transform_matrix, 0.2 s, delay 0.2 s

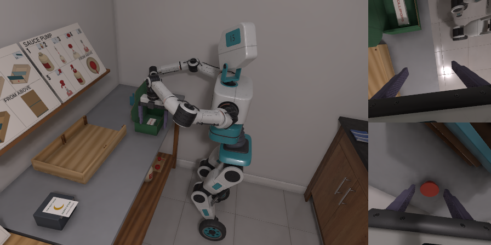R 672 -371 26, 19 -33 -93, 87 50 0, 85. L 441 252 192, 0 0 -100, -100 0 0, 128. Base. Camera 86 1314 972, 14 -82 -56, -97 -22 8
right matrix: -0.460 0.868 0.186 0.672 0.803 0.496 -0.330 -0.371 -0.378 -0.002 -0.926 0.026; gripper: 0.085
left matrix: -0.001 -1.000 0.001 0.441 -1.000 0.001 -0.003 0.252 0.003 -0.001 -1.000 0.192; gripper: 0.128
base: 0.000 0.000 0.000

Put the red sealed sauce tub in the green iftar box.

right gripper: 0.051
